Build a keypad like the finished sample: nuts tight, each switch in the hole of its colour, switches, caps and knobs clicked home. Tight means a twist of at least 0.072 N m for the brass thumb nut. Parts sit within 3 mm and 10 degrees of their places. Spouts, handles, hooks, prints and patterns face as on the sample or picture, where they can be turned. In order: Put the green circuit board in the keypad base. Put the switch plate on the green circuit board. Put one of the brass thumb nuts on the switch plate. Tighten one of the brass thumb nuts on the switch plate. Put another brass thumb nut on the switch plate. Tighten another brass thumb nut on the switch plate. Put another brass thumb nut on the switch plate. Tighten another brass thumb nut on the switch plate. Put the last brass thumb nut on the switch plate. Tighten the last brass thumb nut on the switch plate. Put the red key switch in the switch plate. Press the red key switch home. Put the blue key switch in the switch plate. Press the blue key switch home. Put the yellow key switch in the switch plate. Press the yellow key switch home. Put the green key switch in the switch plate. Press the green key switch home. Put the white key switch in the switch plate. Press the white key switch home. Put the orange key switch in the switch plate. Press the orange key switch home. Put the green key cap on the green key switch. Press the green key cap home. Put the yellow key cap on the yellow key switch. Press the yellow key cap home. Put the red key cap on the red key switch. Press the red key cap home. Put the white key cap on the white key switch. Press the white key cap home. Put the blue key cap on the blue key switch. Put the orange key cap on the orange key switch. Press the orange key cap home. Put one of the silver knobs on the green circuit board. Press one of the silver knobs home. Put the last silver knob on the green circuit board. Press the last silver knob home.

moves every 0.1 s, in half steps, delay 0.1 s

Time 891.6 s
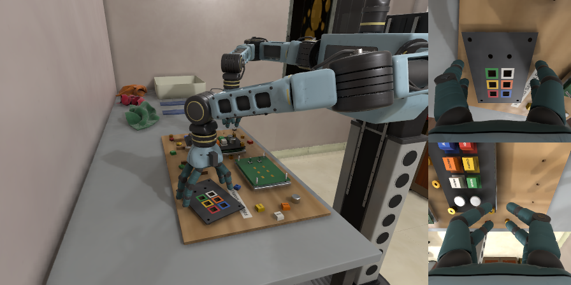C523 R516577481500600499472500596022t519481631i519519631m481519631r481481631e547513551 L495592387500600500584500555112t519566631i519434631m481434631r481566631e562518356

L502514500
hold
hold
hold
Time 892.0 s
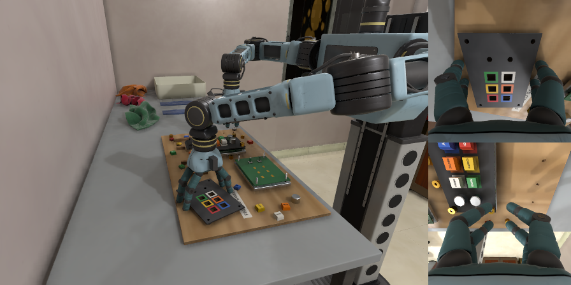C523 R516576481500600499473500596022t519481631i519519631m481519631r481481631e547513551 L495594387500600500584500554112t519566631i519434631m481434631r481566631e562519356

hold
Lt500495500i500505500m500505500r500495500
hold
Lt500495500i500506500m500506500r500494500
Lt500494500i500506500m500506500r500494500
Lt500494501i500507501m500507501r500494501
Lt500498501i500503501m500503501r500497501
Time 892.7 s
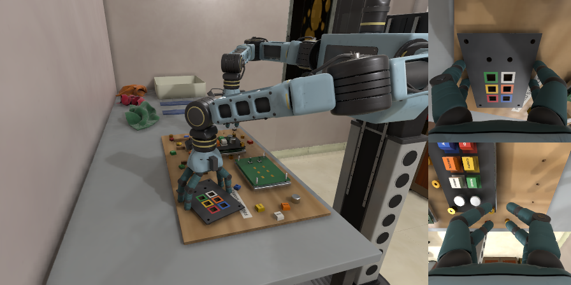C523 R516577481500600499472500596022t519481631i519519631m481519631r481481631e547513551 L495594387500600500584500554105t519560631i519439630m481439631r481561631e562519356

Lt500493502i500512503m500512503r500488503
Lt500486503i500522504m500521504r500479504
Lt500482503i500528504m500528504r500473504
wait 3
L506482500500502500500
L510458503500504500500
L525432514500510500500
L546416531500514500500
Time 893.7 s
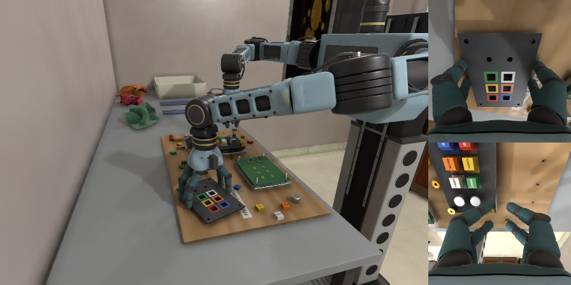C523 R516577481500600499472500596022t519481631i519519631m481519631r481481631e547513551 L495591387500600500585500553104t519560631i519439631m481440631r481560631e563516354

L572424547500518500500
L589440562500518500500
L601462571500518500500e520464474
L608480574500520498500e515474483
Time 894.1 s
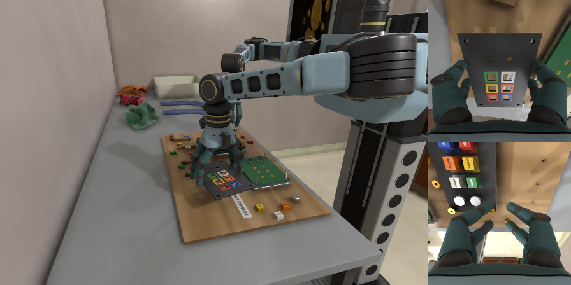C523 R516577481500600499473500596022t519481631i519519631m481519631r481481631e547513551 L506579395499600500589501545104t519560631i519439631m481440631r481560631e567508348

L610490576500520498500e509478491
L610496576500520498500
L608500572502518498500
L599506567502518498500
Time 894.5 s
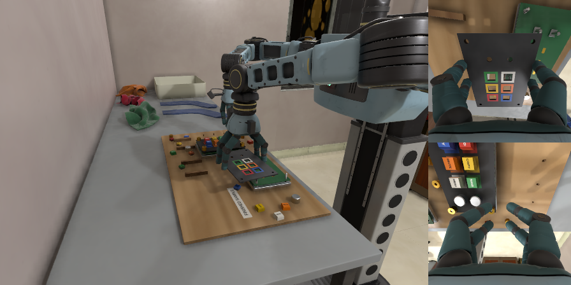C523 R516577481500600499473500596022t519481631i519519631m481519631r481481631e547513551 L524578407499600499594501535104t519560631i519439631m481440631r481560631e568505347

L576520551502514498500
L549532533500510498500
L525530516500506498500
L512520505
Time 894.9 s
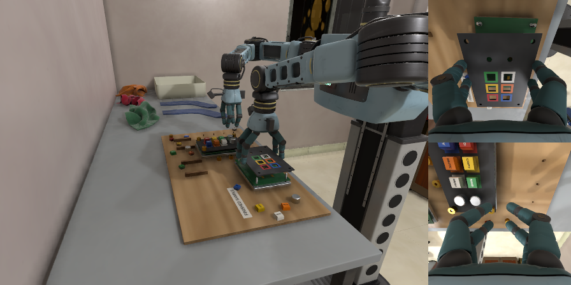C523 R516577481500600499473500596022t519481631i519519631m481519631r481481631e547513551 L536581415499600499596501527104t519560631i519439631m481440631r481560631e567506349

hold
hold
L502500500
hold
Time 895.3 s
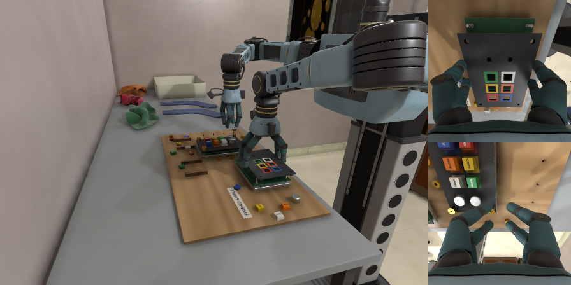C523 R516577481500600499472500596022t519481631i519519631m481519631r481481631e547513551 L536583416500600500596500526104t519560631i519439631m481440631r481560631e567507349

hold
hold
L501500508
L497500516
L495500520
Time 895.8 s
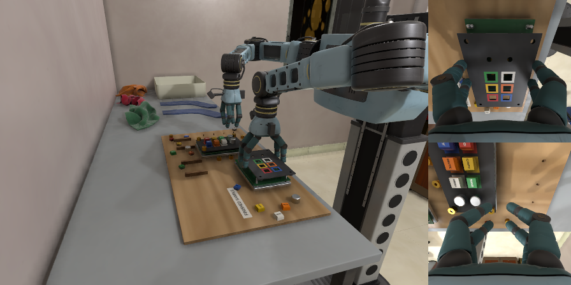C523 R516577481500600499473500596022t519481631i519519631m481519631r481481631e547513551 L536583416500600500596500526104t519560631i519439631m481440631r481560631e566507350

L495500518498500500500
L497500514
L499502510
hold
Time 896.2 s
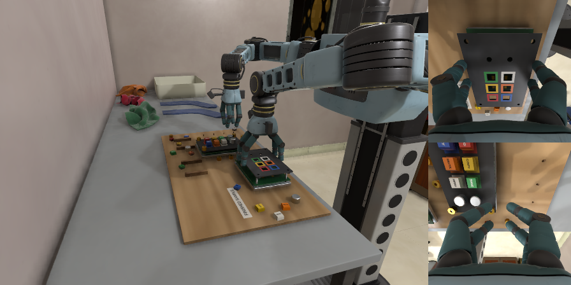C523 R516577481500600499473500596022t519481631i519519631m481519631r481481631e547513551 L535584420500600499596500526104t519560631i519439631m481440631r481560631e564508353

hold
L502500500
hold
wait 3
L504498498
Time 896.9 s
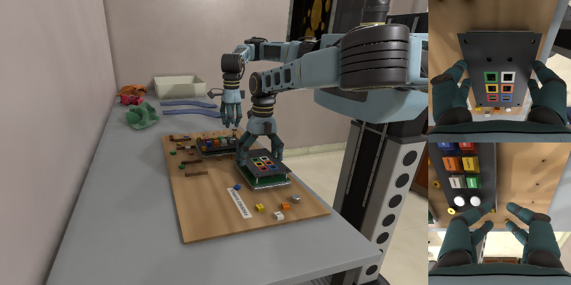C523 R516577481500600499473500596022t519481631i519519631m481519631r481481631e547513551 L535584420500600499596500526104t519560631i519439631m481440631r481560631e564508353

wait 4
L502502498
L502504498
L502506500
L502506500
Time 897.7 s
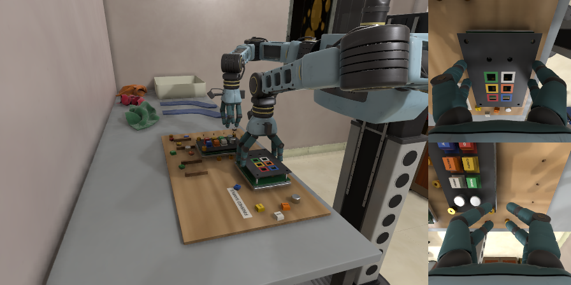C523 R516577481500600499473500596022t519481631i519519631m481519631r481481631e547513551 L535585420500600499596500526104t519560631i519439631m481440631r481560631e564508353

L502506500
L504506498
L504506498
L504508498
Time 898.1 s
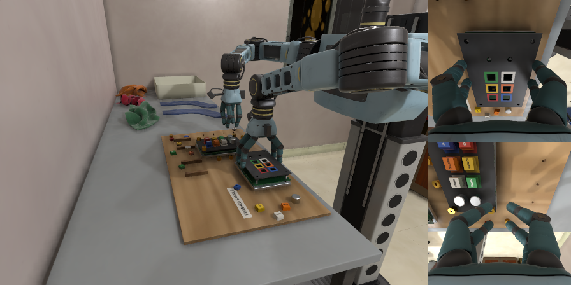C523 R516577481500600499473500596022t519481631i519519631m481519631r481481631e547513551 L535586420500600499596500526104t519560631i519439631m481440631r481560631e564509353

L502508500
L502510500
L502510500
L502510498
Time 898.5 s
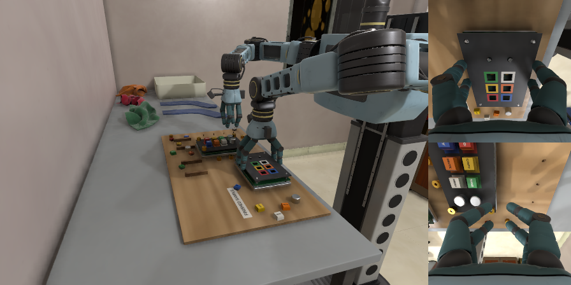C523 R516577481500600499473500596022t519481631i519519631m481519631r481481631e547513551 L535588420500600499596500526104t519560631i519439631m481440631r481560631e564510354

L502508498
L502506498
L502504500
hold
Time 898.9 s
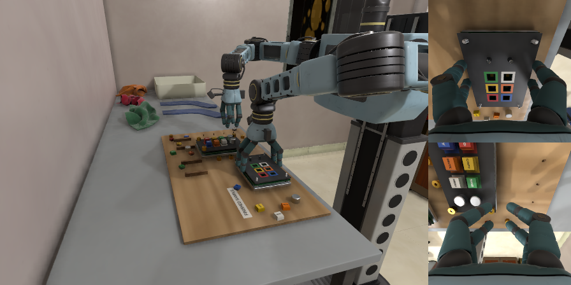C523 R516577481500600499473500596022t519481631i519519631m481519631r481481631e547513551 L535589420500600499596500526104t519560631i519440631m481440631r481560631e564510354

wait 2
Lt500491502i500513503m500513503r500487503
Lt500499500i500501500m500501500r500499500
Lt500502500i500498500m500498500r500502500
Lt500504500i500496500m500496500r500504500
Lt500506500i500495500m500495500r500505500
hold
Lt500502500i500499500m500499500r500501500
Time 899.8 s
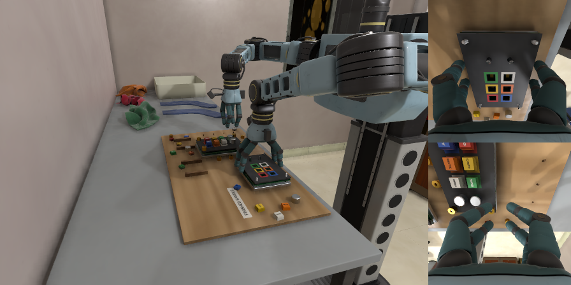C523 R516577481500600499473500596022t519481631i519519631m481519631r481481631e547513551 L535589420500600499596500526112t519566630i519434630m481434631r481566631e564511354

Lt500499501i500501501
Li500501501
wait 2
R503498484502512496500 L504480498t500488500i500512500m500513500r500487500
R506498468502528494500 L504462498
R508496441503554488500 L501448492t500490499i500511499m500512500r500488500
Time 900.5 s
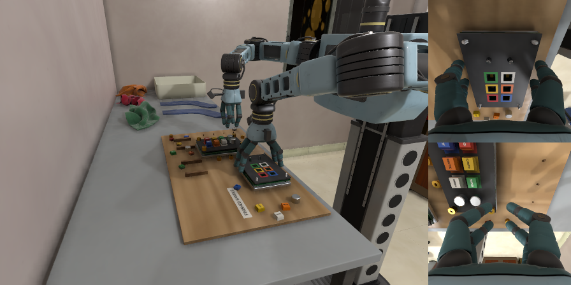C523 R516577480501600500476500597022t519481631i519519631m481519631r481481631e545513549 L535588420500600499596500526105t519560632i519439631m481439631r481560631e564509353

R508496421501574484500 L501448482t500496501i500510502m500511502r500490502e513470485
R507494403499592480500e442490426 L497450454500496500500t500493501i500512502m500512502r500488502
R506496395496602478500 L492454422500492500500t500496500i500504500m500504500r500496500
R506498391492608478500 L490464388500490500500t500491499i500507499m500508499r500492499
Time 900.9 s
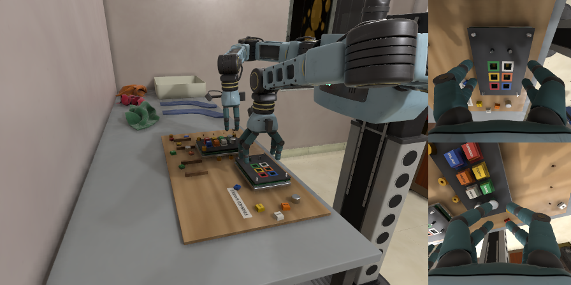C523 R517576467510599498518500598022t519481631i519519631m481519631r481481631e535512538 L534579416500600499596501527082t519551632i519452633m481453633r481547633e568505348

R504502391488610479500 L488474365502490500500t500491499i500507499m500507499r500493499
R502512396485610481500 L487484351502488500500t500490499i500509499m500510499r500491499
R501526406481610483500 L485492347500488500500t500489500i500510500m500511500r500489500
R499538426481602487500 L485498347498488500500t500488500i500511500m500511500r500489500e574506440
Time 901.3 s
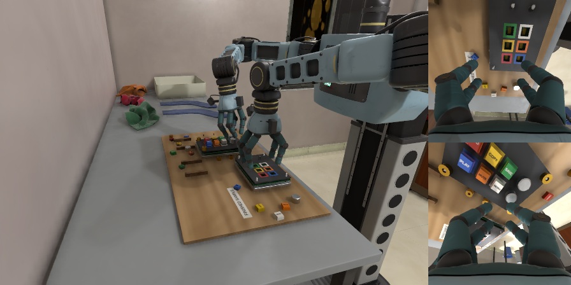C523 R517577449516597483572500569022t519481631i519519631m481519631r481481631e531514530 L532575394500600501594500533064t519540631i519460631m481462631r481539631e581505334

R498548448481590489500 L485500353498488500500t500488500i500512500m500512500r500488500e569506451
R496548470483570493500 L488500367498490500500t500488500i500512500m500512500r500488500e559506462
R497542486486552497500 L490500384500492500500t500489500i500513500m500511500r500489500e546508473
R500530496490532499500 L491502410498494500500t500495500i500506500m500506500r500494500
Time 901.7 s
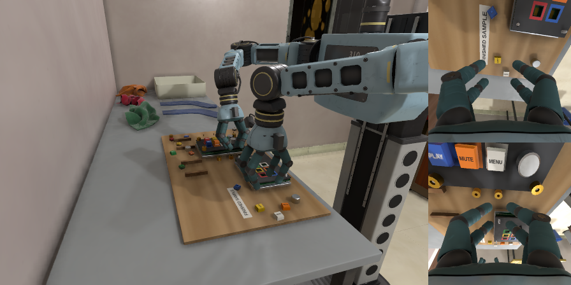C523 R516585440510594468596499527022t519481631i519519631m481519631r481481631e531518530 L529575370500600501592500539035t519525631i519473632m481475632r481525632e592506326

R500518502 L493504434498494500500t500496500i500506500m500504500r500496500
L497506462t500486495i500522491m500523491r500477491
L499508482t500499500i500503499m500503499r500497499
Lt500502501m500497501r500503501
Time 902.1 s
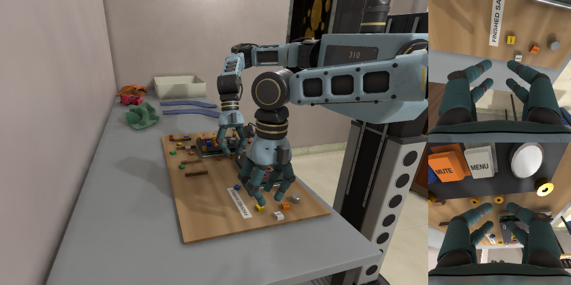C523 R516588439507593464599500517022t519481631i519519631m481519631r481481631e531519532 L527576360500600500591500542009t519514629i519488629m481489629r481511629e594507325

Lm500490503
hold
Li500498501
Lr500501500
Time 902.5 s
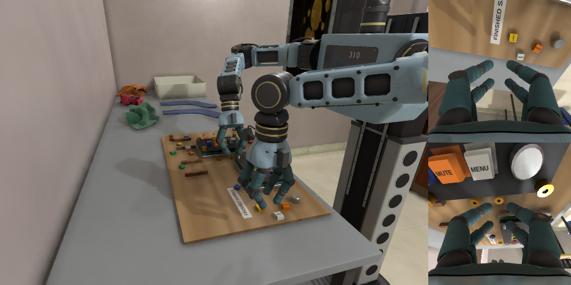C523 R516588439507593464599500517022t519481631i519519631m481519631r481481631e532519532 L527577359500600500591500542021t519519631i519481631m481481631r481519631e594507325

hold
hold
hold
L502498502
R500500502
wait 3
R502506502
R500512502
R500516502
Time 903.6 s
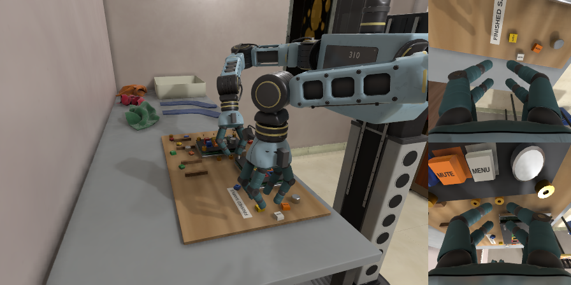C523 R516588440507593464599500517022t519481631i519519631m481519631r481481631e532520532 L527577360500600500591500542021t519519631i519481631m481481631r481519631e594507325

R500516502
R502512502
R502510500
hold
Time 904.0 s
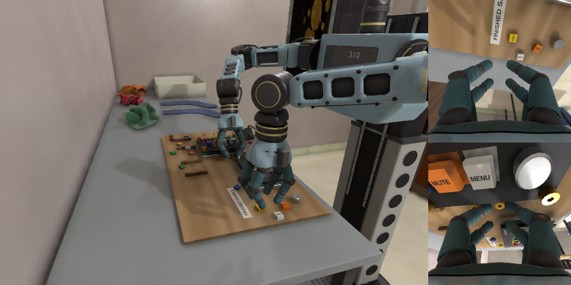C523 R516591440507593464598500517022t519481631i519519631m481519631r481481631e531521532 L527577360500600500591500542021t519519631i519481631m481481631r481519631e594507325

hold
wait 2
R502498502t500505500i500495500m500495500r500506500
hold
Rt500505500i500495500m500495500r500506500
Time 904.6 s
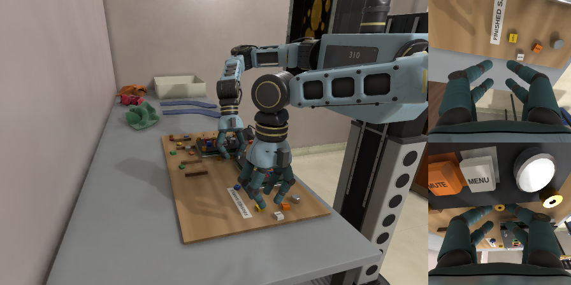C523 R516592440507593464598500517017t519483631i519517631m481517631r481483631e531521531 L527577360500600500591500542021t519519631i519481631m481481631r481519631e594507325

Rt500505500i500495500m500495500r500506500
Rt500501500i500499500m500495500r500506500
Rm500495500r500506500
Rt500499500m500495500r500506500
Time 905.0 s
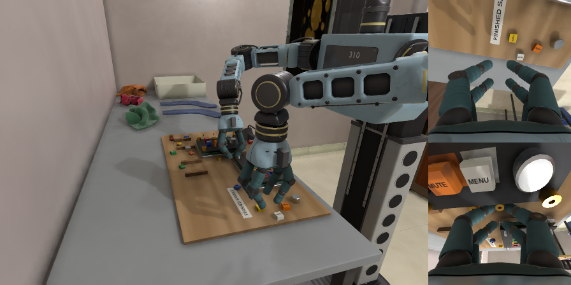C523 R516591440507593464598500517013t519486632i519515632m481511631r481490631e532521532 L527577360500600500591500542021t519519631i519481631m481481631r481519631e594507325

Rm500495500r500505500
Rt500502499i500497499m500498499r500502499
Rt500506498i500492497m500494497r500506497
Rt500509497i500487495m500490495r500510494
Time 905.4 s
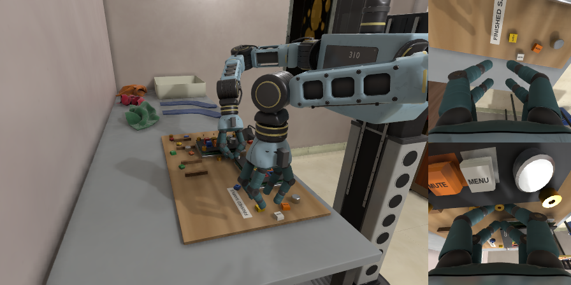C523 R516591440507593464598500517012t519486631i519514632m481508631r481494632e532521532 L527577360500600500591500542021t519519631i519481631m481481631r481519631e594507325

Rt500509496i500485494m500488494r500512493
hold
hold
Rt500508497
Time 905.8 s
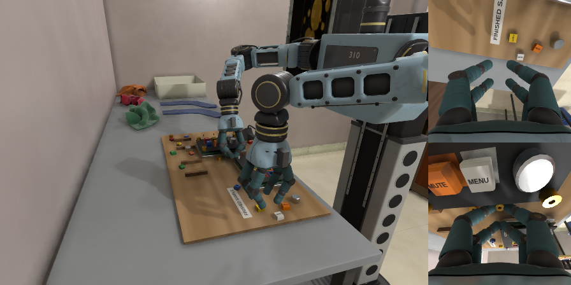C523 R516591440507593464598500517010t519487630i519513631m481507630r481495630e532521532 L527577360500600500591500542021t519519631i519481631m481481631r481519631e594507325

hold
hold
R502490500
R502482500502498502500
R502478502500484502500
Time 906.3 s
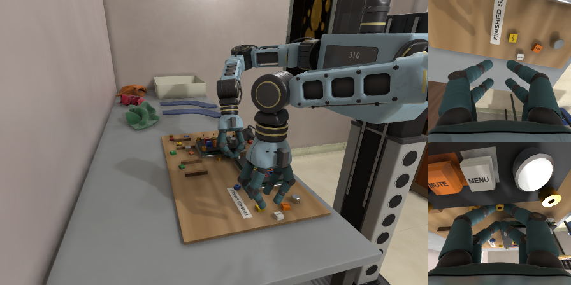C523 R516590440506593464598500517010t519487630i519513631m481507630r481495630e531520532 L527577360500600500591500542021t519519631i519481631m481481631r481519631e594507325

R506480502500466500500e495490492
R508480503500440500500e491494481
R510476503500416500500e486492471
R510470505500392500500
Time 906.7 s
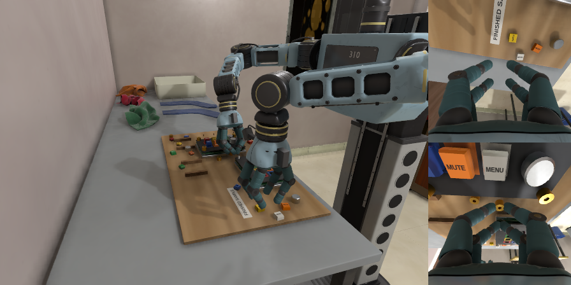C523 R517587440516593467590500544010t519487630i519513631m481507630r481495630e530519530 L527577360500600500591500542021t519519631i519481631m481481631r481519631e594507325

R511466507500378498500
R511466507500370498500
R511466507500366498500
R509466507500366500500
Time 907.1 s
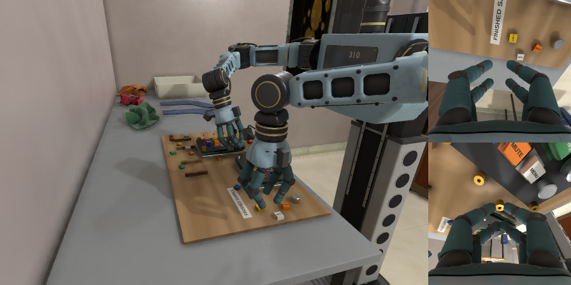C523 R518582442534593486539500592010t519487630i519513631m481506630r481495630e527518520 L527577360500600500591500542021t519519631i519481631m481481631r481519631e594507325

R507466508500366500500
R504466506500366500500
R500468504500366500500e490476424
R498468498500364500500
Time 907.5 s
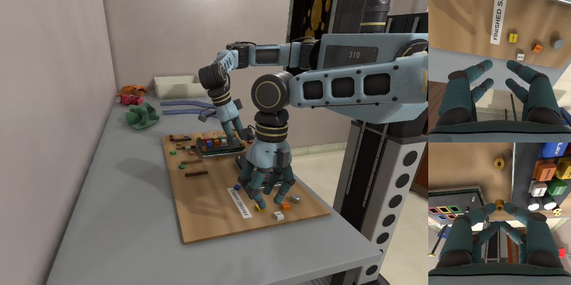C523 R519576443534593513464500593010t519487630i519513631m481506630r481495630e524516509 L527577359500600500591500542021t519519631i519481631m481481631r481519631e594507325

R498472494502366500500
R497478486502366500500e501464436
R499484482502366498500e504458442
R496490476500366498500
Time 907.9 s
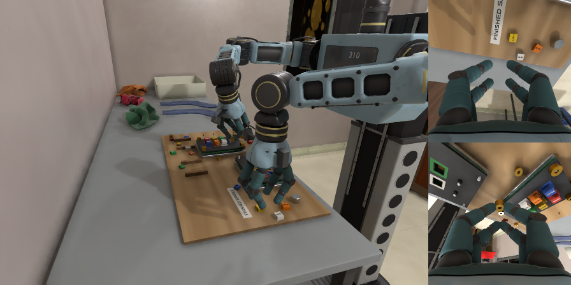C523 R518573442514593534409499541010t519487630i519513631m481506630r481495630e524510498 L527577359500600500591500542021t519519631i519481631m481481631r481519631e594507325

R496496474500366498500
R496506470500366500500
R496512470500366500500
R496518472500368500500
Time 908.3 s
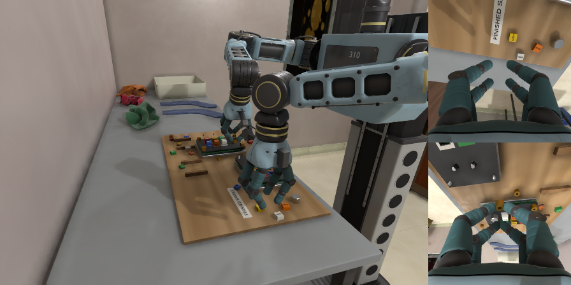C523 R516573437487593535406500466010t519487630i519513631m481506630r481495630e524507493 L527577359500600500591500542021t519519631i519481631m481481631r481519631e594507325

R496522476500370500500
R497524480500382500500
R497522486500396500500 L500498504
R499520492500418498500
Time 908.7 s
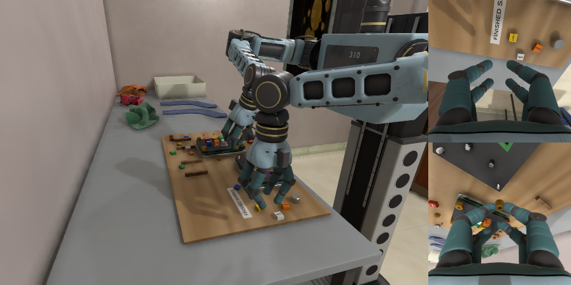C523 R515577433468593519450500414010t519487630i519513631m481506630r481495630e524506496 L527577359500600500591500542021t519519631i519481631m481481631r481519631e594507325

R502516494500440498500
R502514498500464498500
hold
R500504502
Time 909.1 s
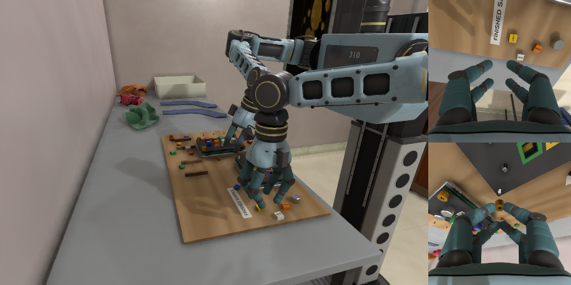C523 R515580431464593510475501403010t519487630i519513631m481506630r481495630e524507499 L527577360500600500591500542021t519519631i519481631m481481631r481519631e594507325

hold
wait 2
R508502499
R514504497
R516506497
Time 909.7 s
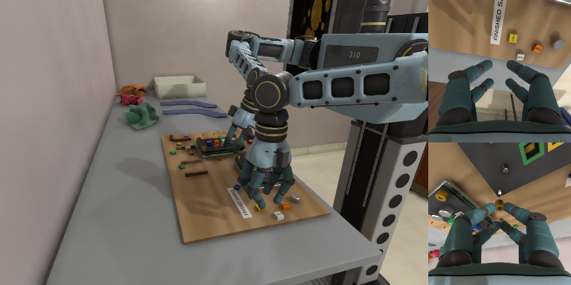C523 R515580431465593509475500403010t519487630i519513631m481506630r481495630e524507499 L527577360500600500591500542021t519519631i519481631m481481631r481519631e594507325

R514508499
hold
R506506502
R502504502
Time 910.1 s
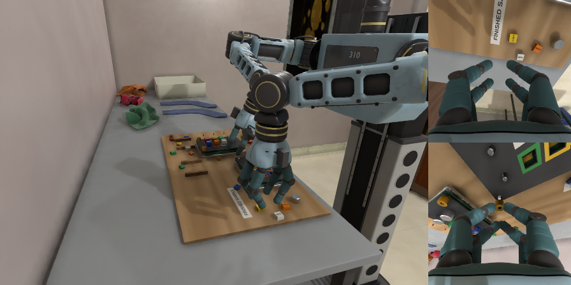C523 R517581431465593510475500403010t519487630i519513631m481506630r481495630e524508498 L527577360500600500591500542021t519519631i519481631m481481631r481519631e594507325

hold
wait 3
R502500502
R502502502
R502506502
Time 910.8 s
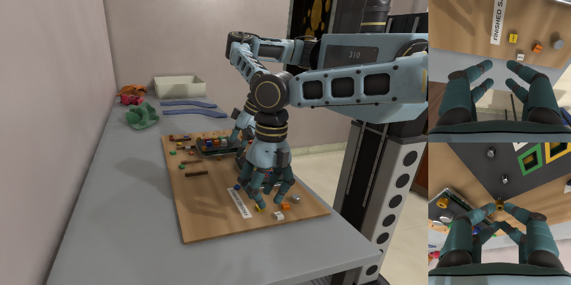C523 R517582431465593510475500403010t519487630i519513631m481506630r481495630e524508498 L527577360500600500591500542021t519519631i519481631m481481631r481519631e594507325

R502508502
R502510502
R502510502
R502508502t500507498i500485494
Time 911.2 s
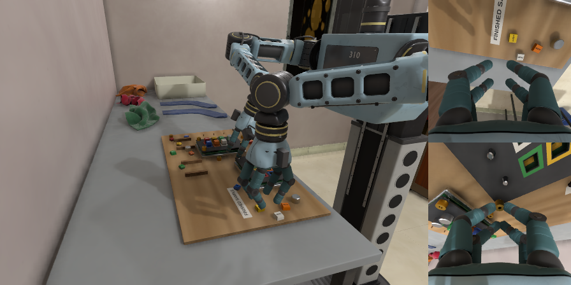C523 R517583431465593510475500403010t519487630i519513631m481506630r481495630e524509497 L527577360500600500591500542021t519519631i519481631m481481631r481519631e594507325

hold
hold
hold
R504500506500540500500
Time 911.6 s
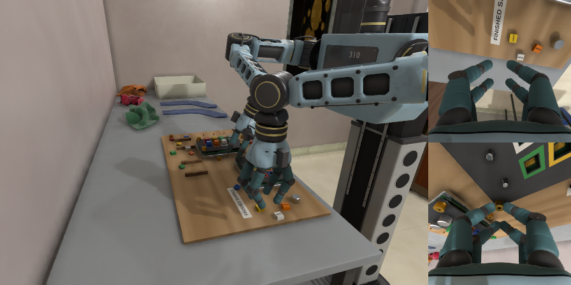C523 R517584431465593510475500403010t519487631i519513631m481506630r481495630e524509497 L527577360500600500591500542021t519519631i519481631m481481631r481519631e594507325

R505500510500582500500
R509500513500620502500
R511500513500638502500
R515500511500646502500
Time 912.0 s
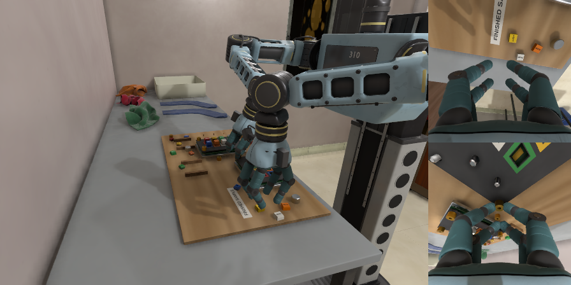C523 R518584432472593524435500424010t518487631i519513631m481506630r481495630e524512491 L527577360500600500591500542021t519519631i519481631m481481631r481519631e594507325

R517500509500648502500
R519500507500650502500e503524486 Le496500502
R518500503500650500500e500520502
R518500501500650500500
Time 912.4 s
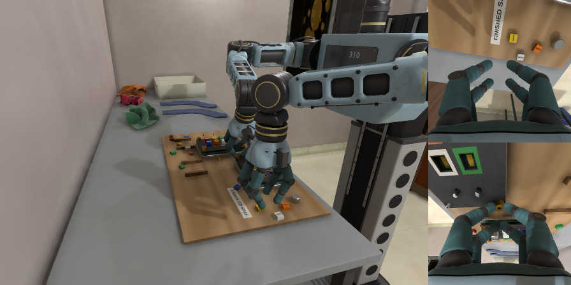C523 R521584434500593537400500500009t518487631i519513631m481506630r481495630e524516488 L527577360500600500591500542021t519519631i519481631m481481631r481519631e594507325

R518500497500650500500
R516500493500650500500
R513500491500652500500
R511500489500652500500
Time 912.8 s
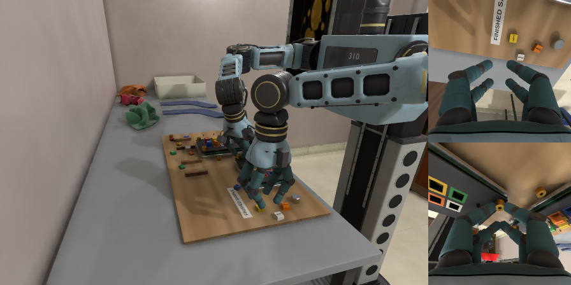C523 R523584432527593524435500576010t519487631i519513631m481506630r481495630e524520494 L527577360500600500591500542021t519519631i519481631m481481631r481519631e594507325

R509500487500652500500
R505500486500652500500
R501500486498650500500
R497500488498650500500e510492579
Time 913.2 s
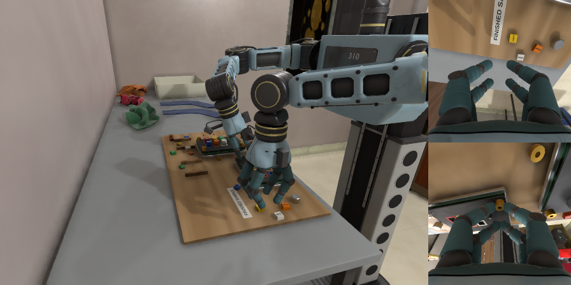C523 R524584429535593495516500599009t519487631i519513631m481506630r481495630e524521507 L527577360500600500591500542021t519519631i519481631m481481631r481519631e594507325

R495500488498652500500
R491500491498652500500
R489500493498652500500
R488500495498652498500
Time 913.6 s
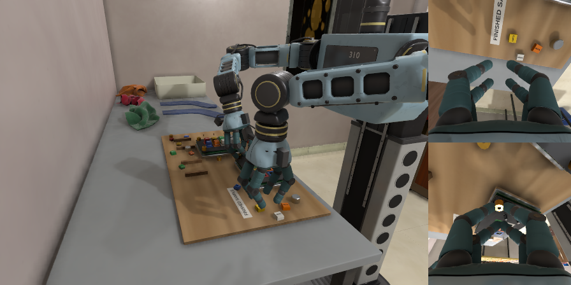C523 R523584427518594470585501552009t519487631i519512631m481506630r481495630e526518519 L527577360500600500591500542021t519519631i519481631m481481631r481519631e594507325

R488498499498652498500
R486498503498652500500
R488500505498650500500
R488498507496638502500e489498461
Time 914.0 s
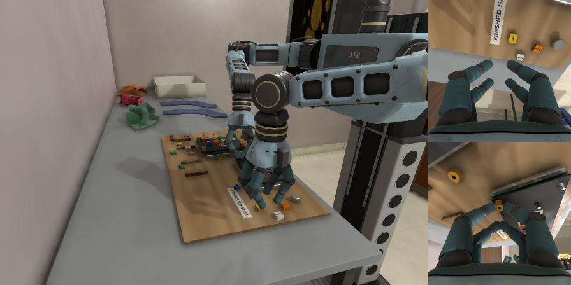C523 R520584426488593466595501469009t518486631i519512631m481506630r481495630e526516519 L527577360500600500591500542021t519519631i519481631m481481631r481519631e594507325

R493498509496620502500
R494498506498580502500
R498498504498544500500
hold
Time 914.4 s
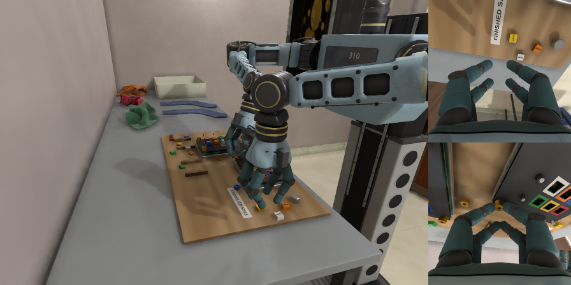C523 R518584427470593478559501419009t518486631i519512631m481506630r481495630e525517513 L527577360500600500591500542021t519519631i519481631m481481631r481519631e594507325

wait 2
Rt500509497
Rt500505498i500493497m500494497r500506497
R502500502500498500500t500500499i500501500m500501500r500501500
R504500500502476500500t500498500i500502500m500502500r500498500
